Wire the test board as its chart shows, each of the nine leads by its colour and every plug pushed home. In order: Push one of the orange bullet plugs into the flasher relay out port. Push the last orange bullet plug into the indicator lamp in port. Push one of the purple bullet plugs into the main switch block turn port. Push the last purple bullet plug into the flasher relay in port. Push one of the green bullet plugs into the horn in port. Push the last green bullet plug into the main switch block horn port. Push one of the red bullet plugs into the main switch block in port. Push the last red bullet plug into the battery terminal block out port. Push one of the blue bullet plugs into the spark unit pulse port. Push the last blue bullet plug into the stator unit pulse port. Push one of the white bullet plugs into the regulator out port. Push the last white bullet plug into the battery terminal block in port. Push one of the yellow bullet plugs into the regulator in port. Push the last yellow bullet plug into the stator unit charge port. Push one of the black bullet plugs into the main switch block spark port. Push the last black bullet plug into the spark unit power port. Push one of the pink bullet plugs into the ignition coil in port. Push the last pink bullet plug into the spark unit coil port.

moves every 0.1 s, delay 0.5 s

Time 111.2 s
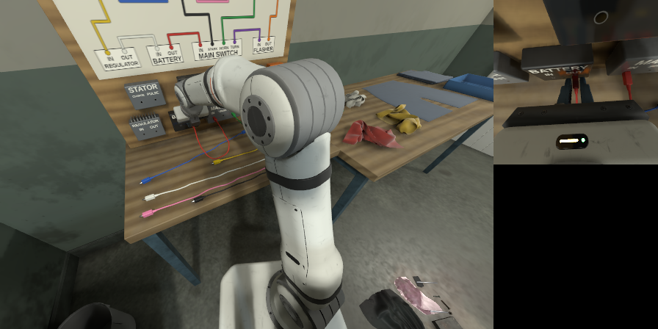C544 R442591402470577556589500546019e513522296

R495476465500487499500
R489475461500484499500
R486478462500482500500
R486483465499481500500
R487486468499480500500
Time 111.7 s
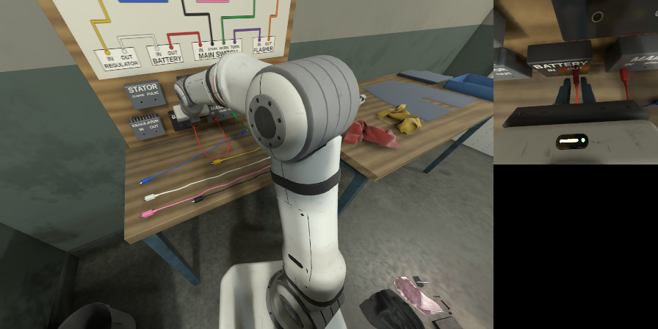C544 R444587398469577556588500548020e515521293

R487491472499480500500
R488495475500481500500
R490500478500481500500
R491502480500481500500
R492505483499481500500
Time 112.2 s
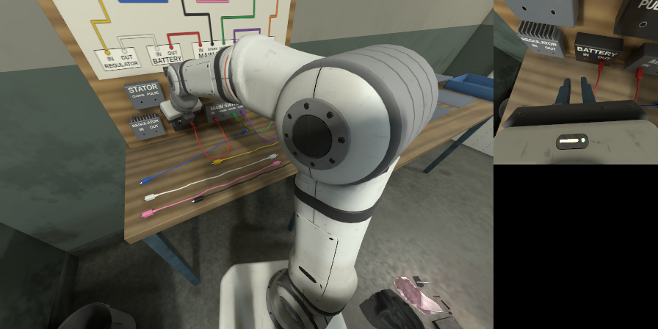C544 R438576379454577544570500572020e522517282

R493508484499480499500
R493509485500480499500
R493510486500481500500
R494511487500481500500
R495512487500481500500
